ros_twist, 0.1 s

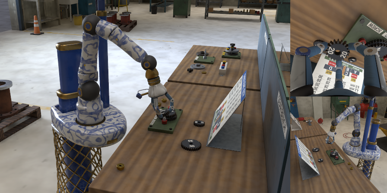R 378 239 985, 25 17 -95, -59 81 -1, 55, tips 0 -38 146, 29 18 145, -29 18 145. Base. Camera 1531 -663 1648, -77 53 -37, 56 83 1

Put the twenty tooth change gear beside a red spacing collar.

twist: {linear: {x: -0.172, y: 0.154, z: -0.032}, angular: {x: -0.54, y: 0.59, z: 0.09}}
gripper: {position: 0.040}
thumb: {thumb_x: 0.000, thumb_y: 0.000, thumb_z: 0.000}
index: {index_x: 0.000, index_y: 0.000, index_z: 0.000}
middle: {middle_x: 0.000, middle_y: 0.000, middle_z: 0.000}
cmd_vel: {linear: {x: 0.000, y: 0.000}, angular: {z: 0.00}}
